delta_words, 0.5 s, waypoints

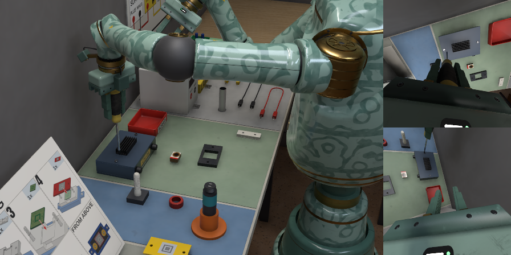R -83 621 1463, -61 72 -33, -79 -54 29, 28. L -190 710 1232, -1 100 0, 69 0 72, 32. Base. Camera 900, 0 52 85, 100 -1 0

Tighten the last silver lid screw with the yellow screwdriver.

R right 0 L left 16 down 7 near 5 tipright 1 close 32 B500500500
